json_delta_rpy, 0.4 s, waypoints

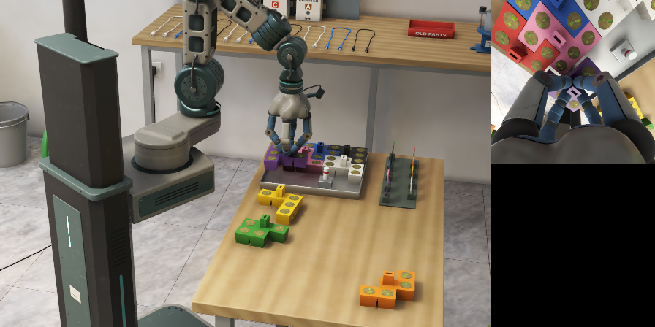R 358 -156 884, -1 0 -100, -82 -57 1, 16, tips 0 -15 157, 14 0 157, 0 21 157, -15 0 157. Base. Camera -1010 -1463 1740, 61 66 -43, 73 -68 1

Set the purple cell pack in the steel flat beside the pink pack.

{"arm": {"position": {"x": 0.6, "y": 0.1, "z": -30.1}, "rotation": {"roll": -0.1, "pitch": -0.1, "yaw": 0.0}, "grip": 0.01, "thumb": {"thumb_x": -1.0, "thumb_y": 12.2, "thumb_z": -6.1}, "index": {"index_x": -23.9, "index_y": 0.0, "index_z": -14.9}, "middle": {"middle_x": -4.0, "middle_y": -21.0, "middle_z": -11.0}, "ring": {"ring_x": 19.8, "ring_y": 0.0, "ring_z": -11.7}}}
